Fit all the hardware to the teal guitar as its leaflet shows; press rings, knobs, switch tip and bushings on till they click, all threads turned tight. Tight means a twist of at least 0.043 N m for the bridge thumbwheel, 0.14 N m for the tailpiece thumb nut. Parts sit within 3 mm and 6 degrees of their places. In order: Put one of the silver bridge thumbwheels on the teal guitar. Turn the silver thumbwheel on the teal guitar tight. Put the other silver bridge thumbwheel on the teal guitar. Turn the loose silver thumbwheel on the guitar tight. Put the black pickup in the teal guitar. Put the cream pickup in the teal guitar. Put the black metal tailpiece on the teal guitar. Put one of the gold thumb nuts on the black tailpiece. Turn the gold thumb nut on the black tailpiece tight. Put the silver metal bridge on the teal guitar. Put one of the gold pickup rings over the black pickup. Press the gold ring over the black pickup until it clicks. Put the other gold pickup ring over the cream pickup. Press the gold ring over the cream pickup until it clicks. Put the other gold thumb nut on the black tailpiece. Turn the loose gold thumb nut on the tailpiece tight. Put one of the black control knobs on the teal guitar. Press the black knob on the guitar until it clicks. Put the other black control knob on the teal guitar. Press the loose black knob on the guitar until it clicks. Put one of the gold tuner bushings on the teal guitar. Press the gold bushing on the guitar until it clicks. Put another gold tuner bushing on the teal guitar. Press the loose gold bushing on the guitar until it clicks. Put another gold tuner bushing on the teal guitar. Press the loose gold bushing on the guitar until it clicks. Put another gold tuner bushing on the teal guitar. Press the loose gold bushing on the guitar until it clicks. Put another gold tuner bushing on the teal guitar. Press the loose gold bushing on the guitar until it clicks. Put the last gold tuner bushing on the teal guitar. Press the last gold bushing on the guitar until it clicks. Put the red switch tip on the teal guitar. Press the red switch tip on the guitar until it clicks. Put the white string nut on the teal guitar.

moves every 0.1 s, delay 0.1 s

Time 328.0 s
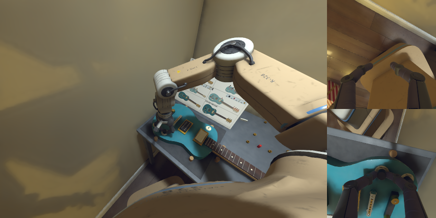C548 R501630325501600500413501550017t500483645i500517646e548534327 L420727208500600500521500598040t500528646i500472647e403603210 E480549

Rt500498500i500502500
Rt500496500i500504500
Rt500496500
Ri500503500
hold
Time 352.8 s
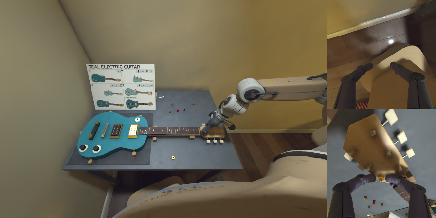C548 R560635334481597515437500423020t500480629i500516630e618541307 L420728208500600500521500598040t500528646i500472647e403603210 E480549

R500498499499500498500i500501500
R500494499492500490500t500501500
R500489500485500482500t500502500i500502500
R499489501488500486500
Rt500505500i500495500
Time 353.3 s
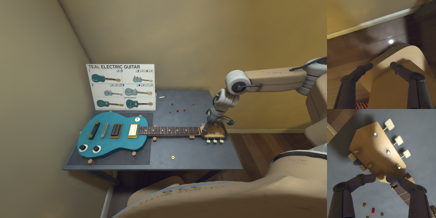C548 R560632334498600501437500423021t500481629i500518630e606539316 L420728208500600500521500598040t500528646i500472647e403603209 E480549

R500498498499500498500i500495500
Rt500504500
Rt500503500i500496500
Rt500503500
hold
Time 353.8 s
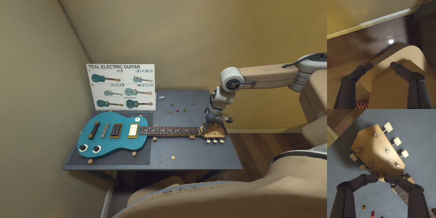C548 R560632334500600500437500423008t500487630i500511630e604539318 L420728208500600500521500598040t500528646i500472647e403603210 E480549

Rt500499500
Rt500501499i500495498
Rt500499500i500499499
R500503499t500503499i500496498
R500508499t500502501i500502501
R500509499t500501500i500498500e497502502
R501511499t500501500i500496499
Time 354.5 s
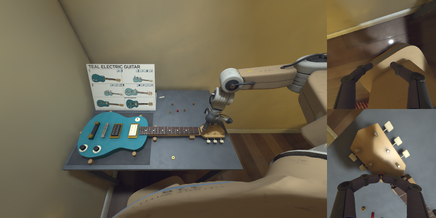C548 R560633334500600500437500423003t500489628i500509628e604539318 L420728209500600500521500598040t500528646i500472647e403603210 E480549

R500512499t500501501
R501513499
Ri500496502
R501511498
R501506498
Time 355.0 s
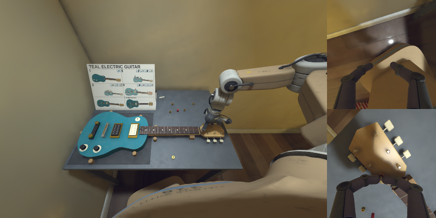C548 R560634335500600501437501423003t500489625i500508625e604539319 L420728209500600500521500598040t500528646i500472647e403603211 E480549

R501501498
R502497498
R502494498t500501501i500497500
R501495498t500500499i500499499
Rt500499498i500501498
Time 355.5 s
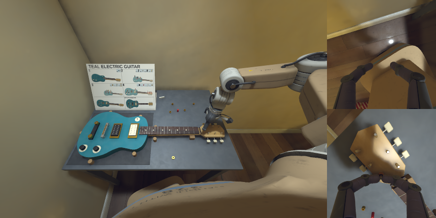C548 R560632334500600500437500423002t500489628i500507628e604538318 L420727208500600500521500598040t500528646i500472647e403603210 E480549

Rt500496499i500504498
Rt500495499i500506499
Rt500495502i500508502
Rt500496502i500507503
Rt500497503i500505503
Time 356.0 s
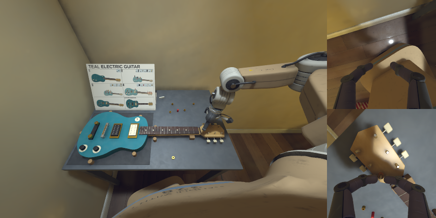C548 R560632334500600500437500423015t500483628i500515628e604538318 L420727208500600500521500598040t500528646i500472647e403603210 E480549

Ri500503502
Ri500502501
R500499499
R500503499
R500507499
R500505499
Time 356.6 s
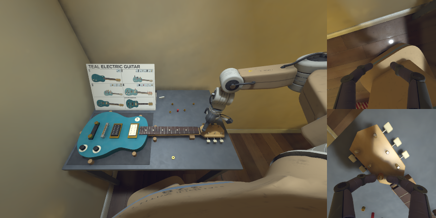C548 R560634334500600500437500423020t500481630i500518630e604539318 L420728208500600500521500598040t500528646i500472647e403603210 E480549

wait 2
R500499499
Rt500506500i500496500
hold
Ri500496500
Rt500499500i500499500
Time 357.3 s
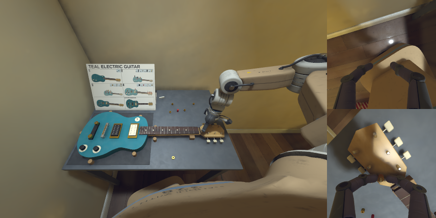C548 R560635334500600500437500423013t500485630i500515630e604539318 L420728208500600500521500598040t500528646i500472647e403603210 E480549

Rt500500499i500498499
hold
Rt500503499i500497499
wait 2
Ri500498499
Rt500503499
R500497498
R499496498
R499495499
